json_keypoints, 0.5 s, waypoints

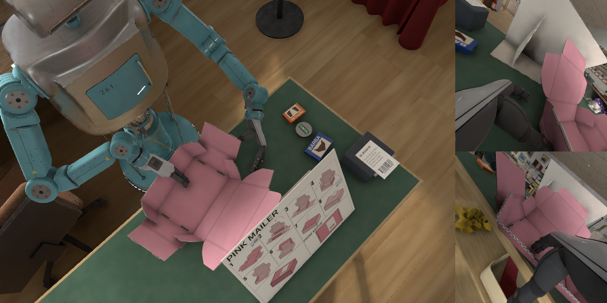R 402 -67 809, 12 4 -99, 94 32 12, 96, tips 15 -12 123, 21 106 124, 4 106 125. L 537 142 853, 4 -97 -23, -93 -12 35, 94, tips 15 8 124, 21 -101 126, 4 -101 126. Base. Camera 876 -110 1949, -33 20 -92, 68 73 -9
{"right": {"points": [388.0, -71.8, 928.5, 347.6, -86.1, 802.4, 456.4, -48.5, 816.5], "thumb": [15.4, -11.8, 122.7], "index": [21.4, 106.0, 123.8], "middle": [3.9, 106.0, 125.3]}, "left": {"points": [531.8, 259.1, 880.1, 483.9, 135.5, 872.4, 589.5, 149.2, 832.8], "thumb": [14.9, 7.7, 124.0], "index": [21.1, -100.9, 125.7], "middle": [4.3, -101.0, 125.6]}, "base": [0.0, 0.0, 0.000]}

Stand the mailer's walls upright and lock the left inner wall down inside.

{"right": {"points": [391.5, -71.4, 920.9, 346.8, -87.3, 796.3, 455.7, -48.5, 806.3], "thumb": [15.4, -11.9, 122.7], "index": [22.2, 106.4, 123.5], "middle": [5.0, 108.0, 126.3]}, "left": {"points": [565.8, 200.1, 884.8, 510.0, 80.2, 896.7, 601.9, 84.5, 830.7], "thumb": [14.9, 7.9, 125.0], "index": [21.9, -100.7, 125.8], "middle": [4.4, -100.9, 125.6]}, "base": [-0.1, 0.0, 0.000]}
